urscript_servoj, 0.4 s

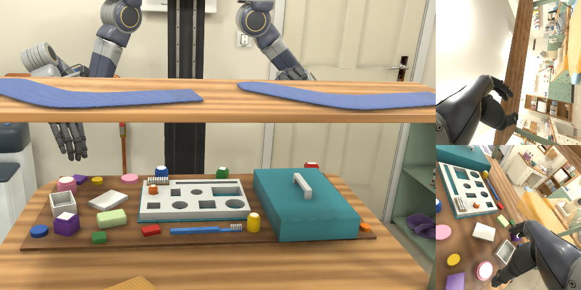R joints 54 28 -30 101 45 -98 -42, 458 -308 151, 0 0 -100, 82 58 0, 96, tips 15 -12 123, 21 106 124, 4 106 125, -13 107 122, -28 104 102. L joints -91 -42 77 114 -50 -15 41, 558 244 297, 92 28 -26, -39 68 -63, 34, tips 15 -22 124, 23 -71 126, 6 -71 126, -10 -40 66, -21 -39 59. Torso joints 689. Base. Camera 1468 -67 541, -93 12 -35, 11 99 4
servoj([0.9507, 0.4850, -0.5262, 1.7559, 0.7933, -1.7186, -0.7385]) # right
rq_move(0) # right
set_thumb([0.015, -0.012, 0.123]) # right
set_index([0.021, 0.106, 0.124]) # right
set_middle([0.004, 0.106, 0.125]) # right
set_ring([-0.013, 0.107, 0.122]) # right
set_little([-0.028, 0.104, 0.102]) # right
servoj([-1.5838, -0.7269, 1.3475, 1.9865, -0.8801, -0.2643, 0.7142]) # left
rq_move(165) # left
set_thumb([0.015, -0.022, 0.124]) # left
set_index([0.023, -0.071, 0.126]) # left
set_middle([0.006, -0.071, 0.126]) # left
set_ring([-0.010, -0.040, 0.066]) # left
set_little([-0.021, -0.039, 0.059]) # left
set_torso([0.689])
set_base([0.000, 0.000, 0.0000])

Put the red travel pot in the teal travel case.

servoj([0.9503, 0.4867, -0.5257, 1.7565, 0.7944, -1.7201, -0.7369]) # right
servoj([-1.5944, -0.6040, 1.3273, 2.0699, -0.5839, -0.6680, 0.1124]) # left
rq_move(167) # left
set_torso([0.688])
set_base([0.000, 0.000, 0.0001])
